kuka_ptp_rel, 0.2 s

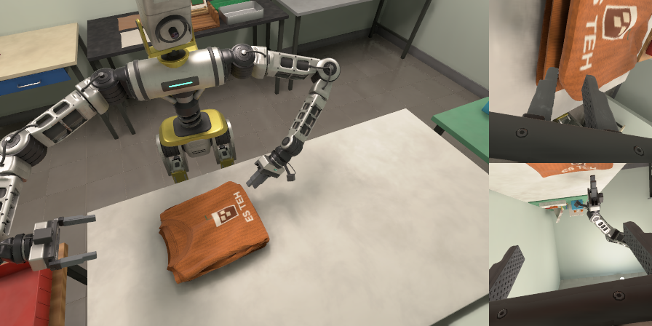R joints 74 59 -81 55 -26 97 -109, 473 -320 274, -10 93 -35, -98 -14 -10, 110. L joints 59 75 -99 117 117 -27 17, 325 171 96, 11 -74 -67, 10 -66 74, 28. Torso joints 484. Base. Camera 862 19 912, -61 14 -78, 27 96 -4

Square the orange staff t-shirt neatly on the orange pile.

R: GRIP(110.0)
L: PTP_REL {A1 2.29, A2 0.34, A3 -0.35, A4 1.24, A5 -4.22, A6 -2.18, A7 2.55}
L: GRIP(67.9)
